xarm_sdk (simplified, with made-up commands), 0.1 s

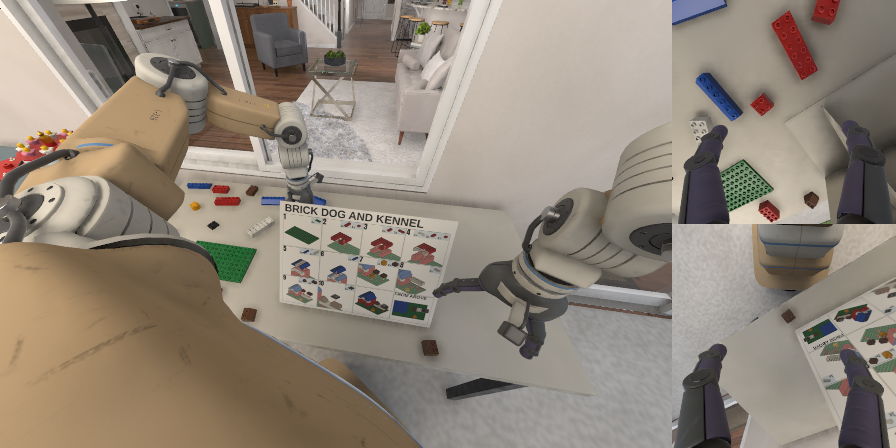R 345 -40 243, 0 0 -100, 0 100 0, 126, tips 0 -74 146, 0 74 147. L 374 452 115, 0 0 -100, 0 -100 0, 126, tips 0 75 146, 0 -74 147. Base. Head 42 48. Camera 81 55 639, 50 44 -75, 67 -75 0
right.set_servo_cartesian([344.6, -39.8, 243.0, -179.9, -0.1, 180.0])
right.set_gripper_position(850)
right.move_thumb(0.0, -74.4, 146.1)
right.move_index(0.0, 73.6, 146.7)
left.set_servo_cartesian([373.5, 451.7, 114.7, 179.9, 0.1, 0.0])
left.set_gripper_position(850)
left.move_thumb(0.0, 74.6, 146.0)
left.move_index(0.0, -74.0, 146.6)
base.move(0.0, 0.0, 0.0)
head.move(41.7, 48.1)

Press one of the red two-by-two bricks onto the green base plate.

right.set_servo_cartesian([344.7, -40.0, 242.9, -179.8, -0.1, 180.0])
left.set_servo_cartesian([373.6, 451.6, 114.7, 179.8, 0.1, 0.0])
base.move(0.0, -0.1, 0.0)
